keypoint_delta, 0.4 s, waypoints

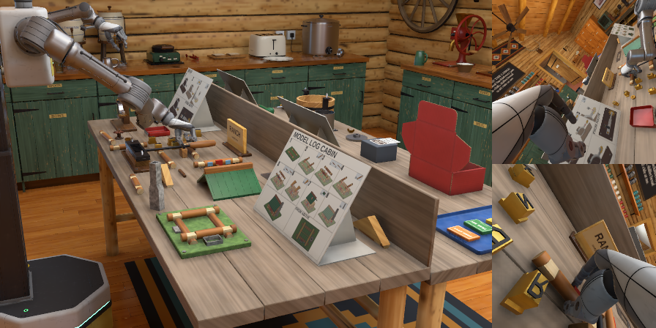R -249 710 2323, 26 91 -33, 92 -13 37, 10, tips 16 32 134, 17 70 135, 7 47 75, -11 44 66. L -635 323 2816, 40 91 9, -85 34 40, 21, tips 14 -25 134, 16 -77 135, 6 -47 81, -11 -44 71. Base. Camera 729, 0 32 95, 100 0 0

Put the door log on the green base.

R513495524494500501477503487t501509498i501491498m500500495r500501495 L500500501496502501504499497t500500500i500500500m500500500r500500500 B500500500
